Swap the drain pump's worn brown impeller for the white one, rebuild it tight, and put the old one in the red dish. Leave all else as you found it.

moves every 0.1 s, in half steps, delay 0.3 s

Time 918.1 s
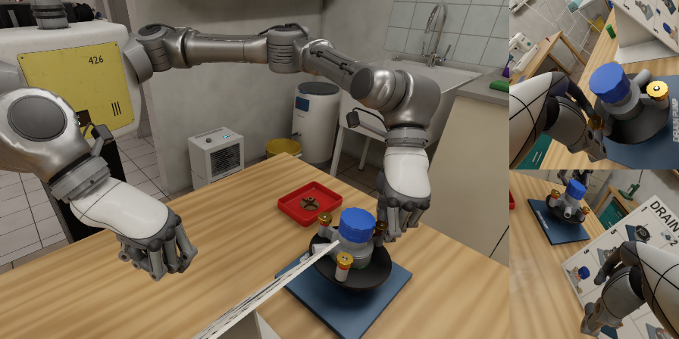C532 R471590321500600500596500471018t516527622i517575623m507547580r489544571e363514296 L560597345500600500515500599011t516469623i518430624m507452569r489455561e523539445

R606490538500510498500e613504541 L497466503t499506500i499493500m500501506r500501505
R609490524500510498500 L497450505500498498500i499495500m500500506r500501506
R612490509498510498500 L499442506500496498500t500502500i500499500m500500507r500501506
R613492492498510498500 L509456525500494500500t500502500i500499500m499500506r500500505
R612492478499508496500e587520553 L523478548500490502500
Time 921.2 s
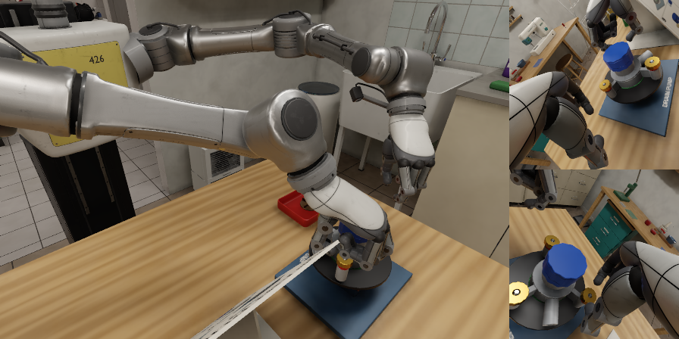C532 R538594326500600499593500465018t516527622i518574623m507547581r489544572e426526323 L570591365500600500500500600022t515476622i517423623m506453580r489456571e526534465

Ri500495500e503506503
Rt501505500i500495500
Rt501505500i501495500
Rt500502499i500498499m500500499
Rt501509497i502491496m500500497r500500498
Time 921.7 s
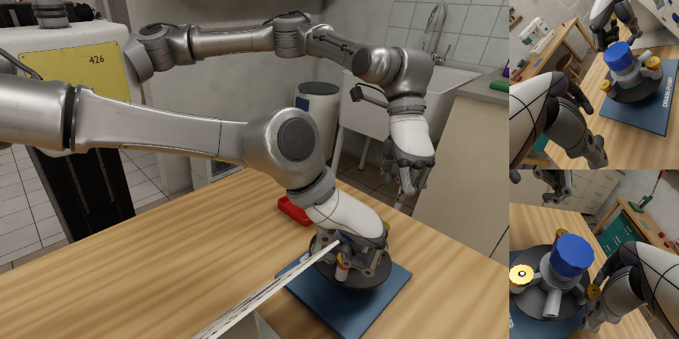C532 R537597326500600499597500476012t516531623i518571624m507547581r489544572e425529321 L570591365500600501500499600022t515476622i517423623m506453580r489456571e526534465

Rt502516494i503484492m500500496r500500497
Rt502519493i504481491r500500497
R496496501500530500500t502519493i503483492m500500497r500500497
R494496501500572500500t502519493i503482491m500500497r500500497
R495496503500600498500t502519493m500500497r500500497e547492555
R497496503500608498500t502519494m500500497r500500497
R500496508498578498500t502519494i502484493m500500497r500501497
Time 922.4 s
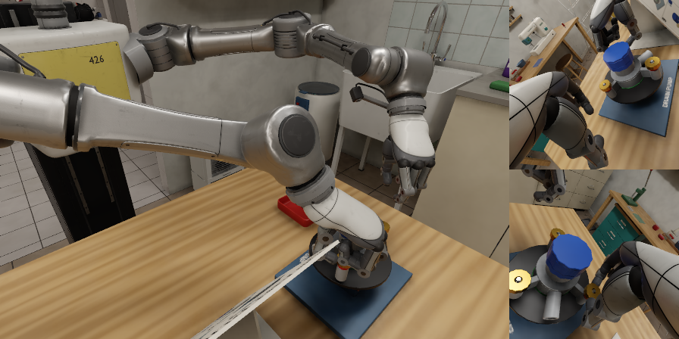C532 R537597325499600500592500462008t517533622i520568623m507547576r489544568e425528322 L570591364500600501500499600022t515476622i517423623m506453580r489456571e526534465

R502496510498536500500t502519493m500500497r500501497
Rt502519493m500500497r500501497
Rt502519493m500500497
Rt502517494i501487494m500501498r500501498
Rt501508498i500494498m500501500r500501500
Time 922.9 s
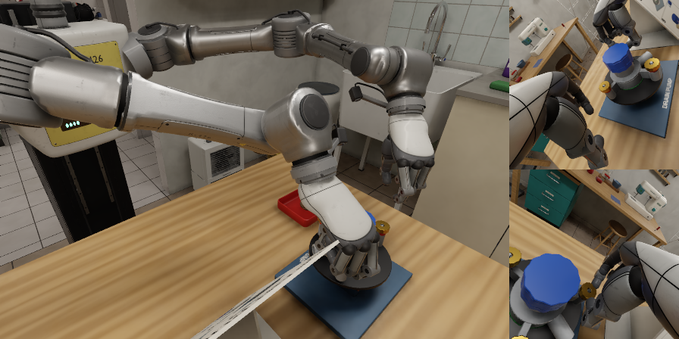C532 R536597324500600500552500414006t517534622i521564622m507547571r489545563e434528333 L569591364500600501500499600022t515476622i517423623m506453580r489456571e526534464

Rt500499500i500499500m500500502r500500501
Ri500501500
Rr500499501
Rt500501499i500499499
Rt500500499i500499499
